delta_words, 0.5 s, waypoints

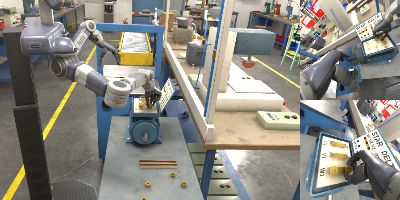R 34 638 1312, -1 100 -1, 47 1 88, 29, tips 15 25 124, 24 69 125, 7 69 125, -10 41 60, -22 40 55. L -219 450 1462, 0 100 0, -93 0 -37, 96, tips 15 12 123, 21 -106 124, 4 -106 125, -13 -107 122, -28 -104 102. Base. Camera 1631, 2 42 91, 100 -5 0

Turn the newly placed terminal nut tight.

R right 2 up 1 near 1 ccw 48 open 1t500500500i500501500m500499500r500499505l501498503 L near 1 tipaway 0 B500500500
